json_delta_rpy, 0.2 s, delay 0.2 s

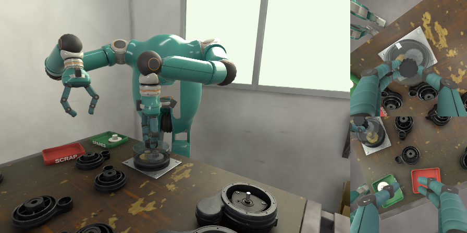R 488 -196 151, 24 23 -94, 68 -73 0, 38, tips 0 -28 146, 12 27 146, -12 27 146. L 539 63 80, 0 0 -100, 89 46 0, 29, tips 0 24 145, 12 -23 146, -12 -22 146. Base. Camera 1113 226 325, -95 -15 -27, -15 99 1

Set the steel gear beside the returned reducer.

{"left": {"position": {"x": -0.5, "y": -0.6, "z": 0.2}, "rotation": {"roll": -0.1, "pitch": -0.1, "yaw": 22.1}, "grip": 0.12}}
